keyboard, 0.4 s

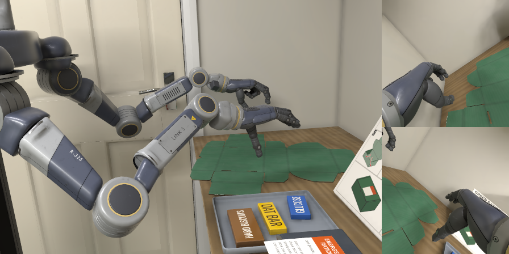R 203 298 910, 53 82 20, 77 -57 29, 96, tips 15 -12 123, 21 106 124, 4 106 125, -13 107 122, -28 104 102. L 223 285 1246, 53 85 3, -84 53 -4, 50, tips 15 -15 124, 24 -79 125, 6 -80 125, -10 -40 67, -22 -39 60. Base. Camera 1247, -2 27 96, 100 6 0

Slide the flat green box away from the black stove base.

R> d1 f24 s1 x19 thumb 0 13 1 index 0 -14 1 middle 0 -13 0 ring 0 -13 0 little 0 -9 5 L> d35 f38 w22 x24 thumb 0 -13 0 index 0 12 0 middle 0 12 0
